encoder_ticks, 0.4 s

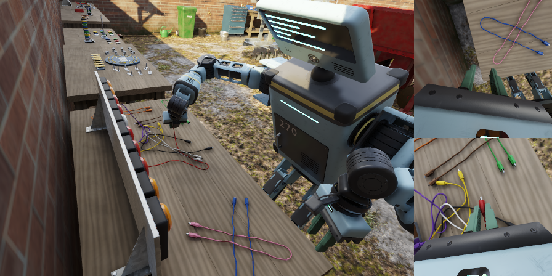R joints 112 66 -106 108 -115 101 -34, 430 -477 76, -12 -54 -84, -98 20 1, 12. L joints 134 73 -96 129 -81 92 -150, 388 321 229, 8 -3 -100, -43 -90 -1, 32. Torso joints 425. Base. Camera 786 432 686, -44 -70 -57, -88 47 9
3321,2798,846,3274,736,3195,1656,12,3571,2883,954,3514,1129,3098,343,32,425,0,0,2048

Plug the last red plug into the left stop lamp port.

3397,2747,907,3333,821,3233,1520,0,3570,2884,953,3514,1128,3096,343,32,426,0,0,2048
